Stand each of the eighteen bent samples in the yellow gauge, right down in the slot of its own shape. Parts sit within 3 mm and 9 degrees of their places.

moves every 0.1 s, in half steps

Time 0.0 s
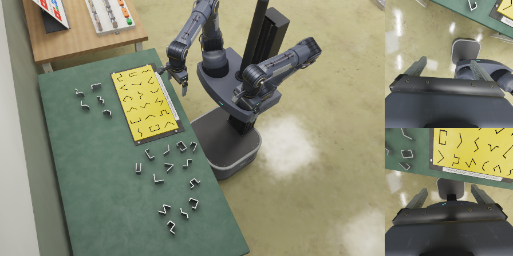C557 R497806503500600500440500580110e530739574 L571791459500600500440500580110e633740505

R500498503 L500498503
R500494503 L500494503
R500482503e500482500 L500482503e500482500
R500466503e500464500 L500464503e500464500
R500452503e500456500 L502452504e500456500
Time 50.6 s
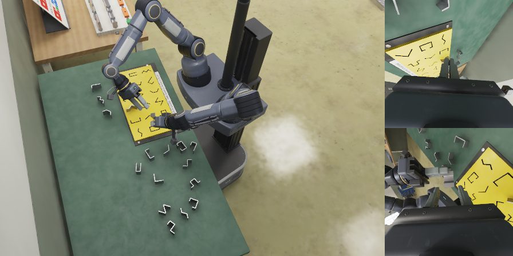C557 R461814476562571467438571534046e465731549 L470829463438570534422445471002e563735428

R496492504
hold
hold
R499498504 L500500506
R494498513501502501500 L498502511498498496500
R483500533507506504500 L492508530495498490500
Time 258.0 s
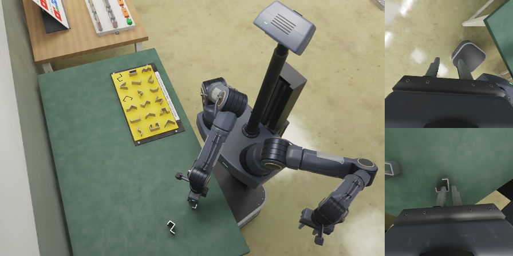C557 R522852382500600501534499594013e549740432 L629817339500600501409500541045e682786388

hold
hold
hold
hold
R500508503e505506494
R497518503e504512490
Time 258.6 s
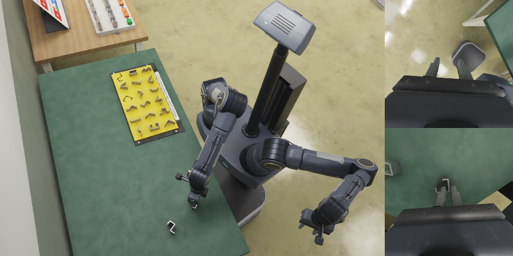C557 R522853382500600500534500594013e549740432 L629817339500600501409500541045e682786388

R497526503e499514486
R499530501e498516485
R500524503e498514487
R500516503e498510493
Re500504497
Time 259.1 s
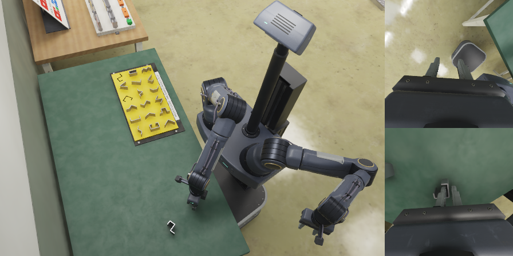C557 R522860382500600501534500594013e549744428 L629817339500600501409500541045e682786388

hold
R500498503499500499487
hold
hold
hold
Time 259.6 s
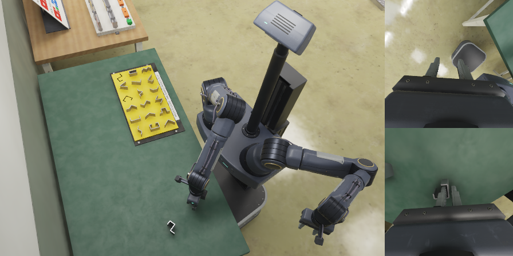C557 R522860382500600500534500594005e548744428 L629817339500600501409500541045e682786388

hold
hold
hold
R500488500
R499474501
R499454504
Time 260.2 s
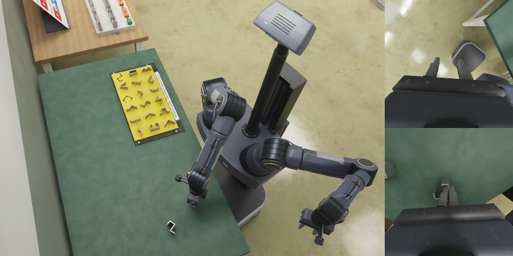C557 R522856382500600500534500594002e549742430 L629817339500600501409500541045e682786388

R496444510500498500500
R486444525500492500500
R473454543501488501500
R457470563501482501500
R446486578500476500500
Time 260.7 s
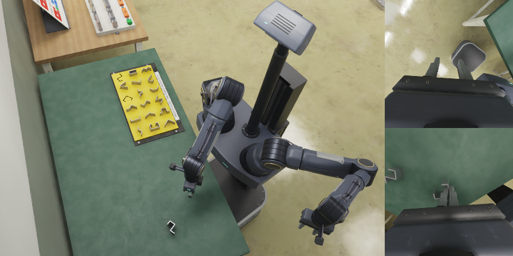C557 R515845393500600500522500597002e545732440 L629817339500600501409500541045e682786388

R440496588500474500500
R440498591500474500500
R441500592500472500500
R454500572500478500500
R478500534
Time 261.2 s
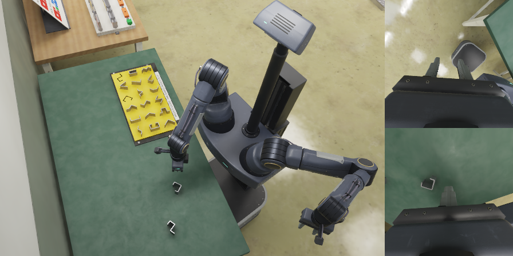C557 R501845414500600499501501600000e531724452 L629817339500600501409500541045e682786388

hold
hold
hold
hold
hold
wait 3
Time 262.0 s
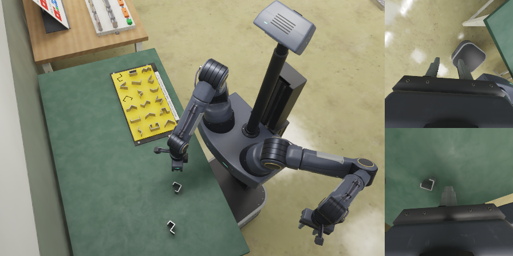C557 R501845414500600500500500600000e531724453 L629817339500600501409500541045e682786388

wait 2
R500500500500502500513
R501500499500504500500
R502502491500510500500
R502502483500516500500
R503502476500524500500
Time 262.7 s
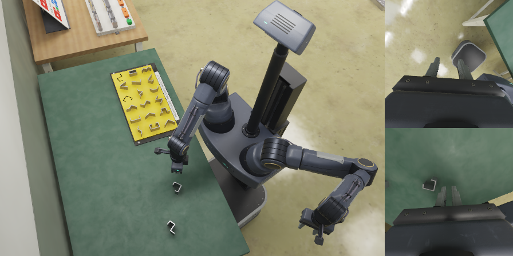C557 R501845412500600500508500600013e532725450 L629817339500600501409500541045e682786388

R504504471500530500500
R505504467500532500500
R505504470499530501500
R504504477499524501500
R503506481500520500500
